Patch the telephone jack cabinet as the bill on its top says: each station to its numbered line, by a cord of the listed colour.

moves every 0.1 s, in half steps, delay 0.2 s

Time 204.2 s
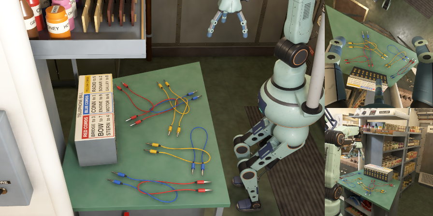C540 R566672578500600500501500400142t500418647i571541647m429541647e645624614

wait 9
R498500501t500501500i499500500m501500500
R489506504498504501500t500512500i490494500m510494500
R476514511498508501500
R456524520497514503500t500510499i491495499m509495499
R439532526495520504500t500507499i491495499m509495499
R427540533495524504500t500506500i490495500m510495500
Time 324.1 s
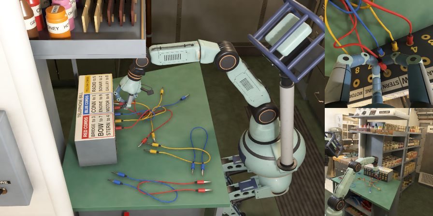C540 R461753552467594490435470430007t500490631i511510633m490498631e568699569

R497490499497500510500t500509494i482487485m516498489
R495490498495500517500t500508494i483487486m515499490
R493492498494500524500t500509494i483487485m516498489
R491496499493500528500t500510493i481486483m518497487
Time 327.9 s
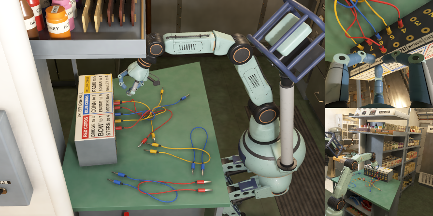C540 R466734553453588494431459440018t500483632i515508632m485508632e581691571

R503488490499492498500t500495500i504503500m496503500
R512476479498484494500
R521476458500468487500
R528488441500452481500
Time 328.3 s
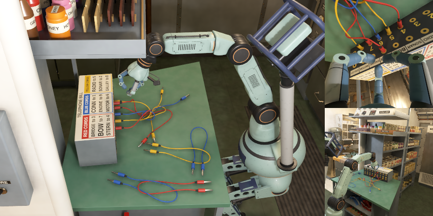C540 R466733552454588493432460438020t500482633i515509632m484509632e580691571

R534514428502438476500
R537538421506428475500
R538554418508426474500
R538564423510430475500
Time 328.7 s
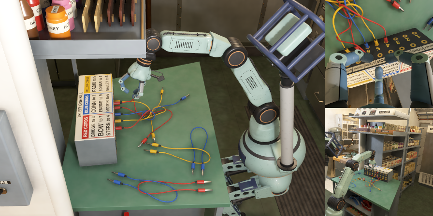C540 R473732540470594481452468418028t500478632i519511632m481511632e574695568

R532572435510444481500
R525578451509460488500
R517564470504476492500
R510544481502486495500
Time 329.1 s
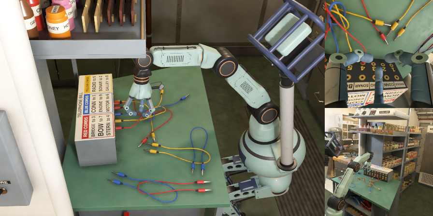C540 R482745523497598480494480402028t500478632i519511632m481511632e565703561

R504522492
hold
R500500500
R500500500
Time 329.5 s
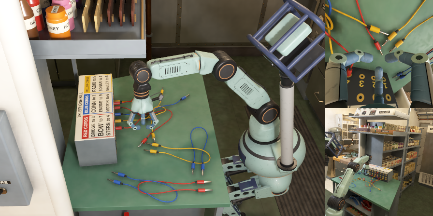C540 R484756519504598483506483402028t500478632i519511632m481511632e564704559

R500502500
R501512502
R501524502
R500540500
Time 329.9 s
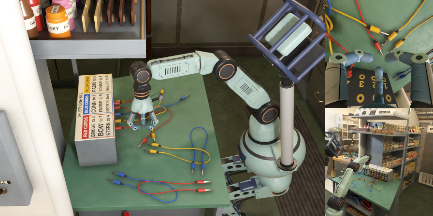C540 R484756519503598483506483402028t500478632i519511632m481511632e564704559

R502552499501498502500
R503558501
R503554501
R501544502
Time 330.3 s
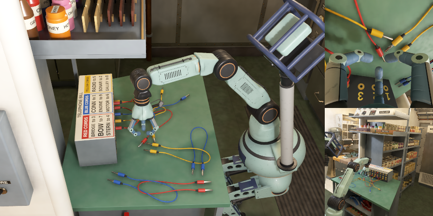C540 R485766519503598483507483402028t500478632i519511632m481511632e565703559

R500532500
R500520500
R500510500
R500504500
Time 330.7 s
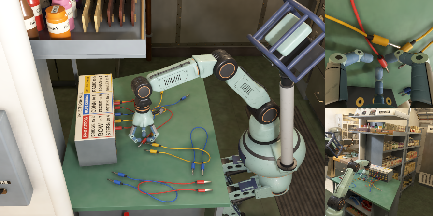C540 R485775519503598483507483402028t500478632i519511632m481511632e564703560

Rt500499501
Rt500498502
hold
Rt500503502i496497500m504498500
R500504500t500504501
Ri496497500m504498500
R499504498t500503501i498499500m504498500
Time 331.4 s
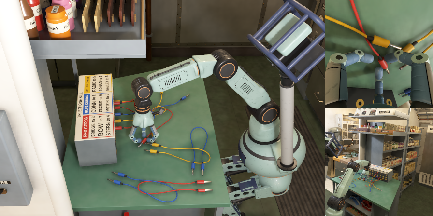C540 R485775519503599483507483402026t500479632i518511632m482511632e564703560

Rt500503501i500501500m504498500
Ri501501500m505498500
Rt500503501m505497500
Rt500503501m500500499
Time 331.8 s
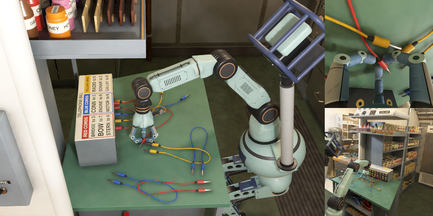C540 R485775519503599483507483402017t500485632i516509633m485508633e564703560

Rt500503501
Rt500504501
Rt500499500i499499499m501500499
Rt500503497i492495495m508496496
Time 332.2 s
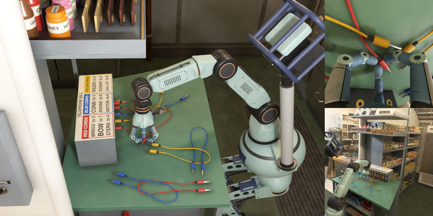C540 R485775519503599483507483402014t500489632i517510633m487507632e564703560

Rt500507494i486491490m514492491
Rt500510492i483490487m516491487
Rt500510493i483490487m515493488
Rm514496490
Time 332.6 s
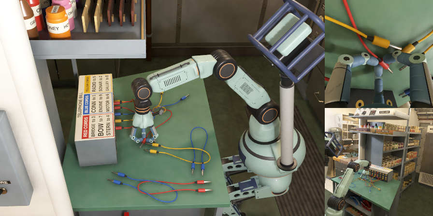C540 R485776519503599483507483402009t500491630i515509632m490504630e564703560

Ri484489489
Rt500509494
Ri484489489m514496490
Rt500510494
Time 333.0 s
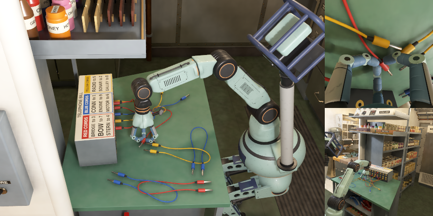C540 R485776519503599483507483402006t500493630i514510631m491500629e564703560

hold
Rt500510493i484488488m515496489
Ri483488488
Rt500510493
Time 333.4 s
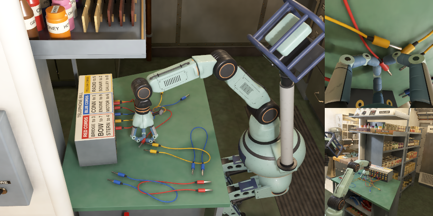C540 R485776519503599483507483402006t500493630i514510631m491500630e564703560

hold
R500498500
R501488502
R501472504501504502500
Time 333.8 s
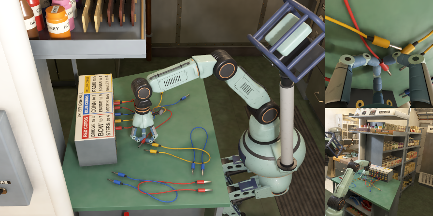C540 R485776519503599483507483402006t500493631i513511631m491500630e564703560

R502448512501514504500
R505430519501524504500
R507432531504538505500
R507440542507550508500
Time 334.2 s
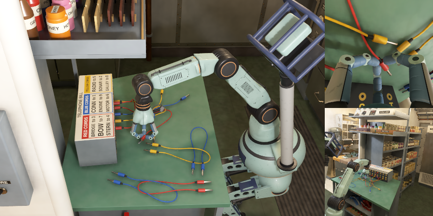C540 R485769520501599483502483401006t500493631i513511631m491500630e566701561

R501448549507558508500
R491458552503562509500
R479466552500562511500
R469474549497558510500
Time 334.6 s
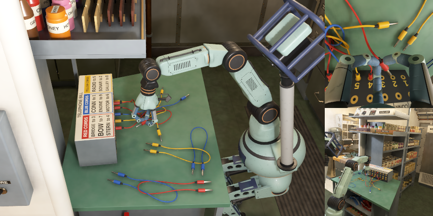C540 R485754531489599489463486408006t500493631i513511631m491500630e576694565

R460494542497550510500
R454510531499540509500
R456514518500524506500
R462514505501512502500
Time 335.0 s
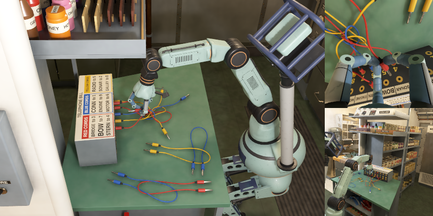C540 R479751540479598493433481429006t500493631i513511631m491500630e576694567

R470510500
R480506499
R491502499
hold
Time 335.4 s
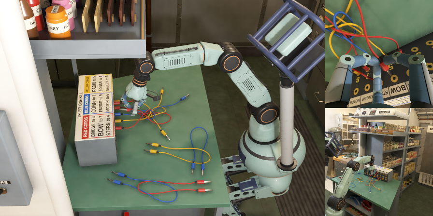C540 R470753542476597496425479437006t500493631i513511631m491500630e569698566

hold
hold
R490498497
R482498496498498501500
R482498496
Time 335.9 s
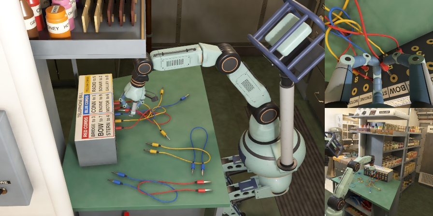C540 R469754542476597496425479437006t500493631i513511631m491500630e568699565

R485498499
R487496498
R489498498
hold
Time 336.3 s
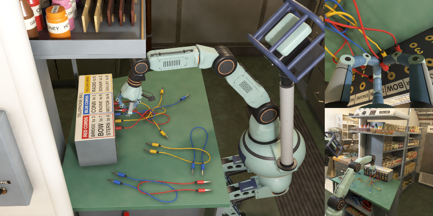C540 R465753541476597495426479437006t500493631i513511631m491500630e565702564

hold
hold
hold
R498496501501500502500
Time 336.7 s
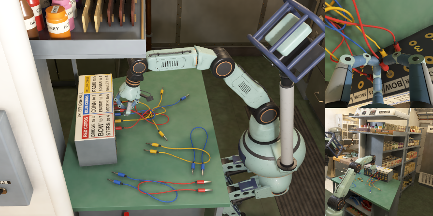C540 R464753541476597495426479437006t500493631i513511632m491500630e563704564

R497492499499500504500
R497490499498500511500
R496490499498500518500
R496494499496500525500t500511492m516496488
